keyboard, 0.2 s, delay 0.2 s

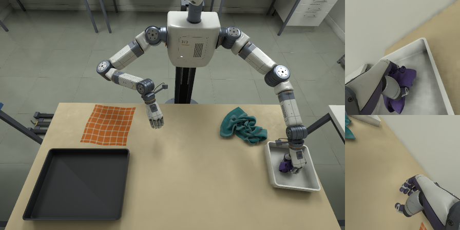R -65 871 513, 2 100 -3, 42 -4 -90, 36, tips 15 22 124, 21 72 125, 4 73 125, -12 73 122, -27 75 109. L 654 967 285, 2 100 -7, -25 7 97, 25, tips 15 -27 124, 20 -67 125, 4 -67 125, -13 -62 121, -28 -64 109. Base. Camera 992, 1 84 54, 100 -2 0

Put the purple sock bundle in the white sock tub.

R> x1 L> z8 thumb 0 4 0 index 0 -3 0 middle 0 -3 0 ring 0 -8 0 little 0 -7 0
